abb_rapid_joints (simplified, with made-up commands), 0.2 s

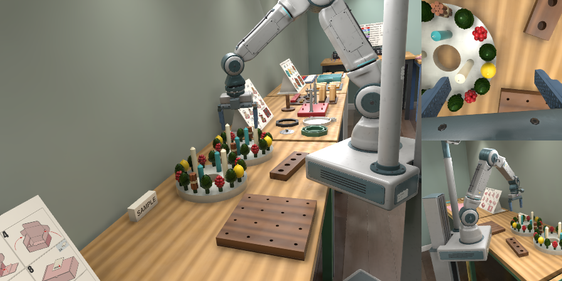R joints -22 22 32 110 -20 54 110, 374 329 239, 7 -6 -100, -70 -71 0, 110. Torso joints 613. Base. Camera -548 968 559, 83 -46 -31, -52 -85 -12
MoveAbsJ [-22.4,21.5,32.3,109.8,-20.5,54.1,110.1], v10, fine, tool0;
g_MoveTo 109.6;
Set_torso [612.6];
Set_base [0.0,0.0,0.0];

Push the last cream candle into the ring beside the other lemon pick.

MoveAbsJ [-21.8,19.4,32.7,112.6,-19.4,53.3,109.7], v100, fine, tool0;
g_MoveTo 110.0;
Set_base [-0.1,0.0,0.0];
